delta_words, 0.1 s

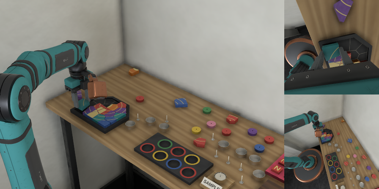R -270 942 1441, 0 100 0, 70 0 71, 48. Camera 992, -2 54 84, 100 3 0

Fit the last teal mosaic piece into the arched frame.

R down 10 near 1 tipaway 0 close 11
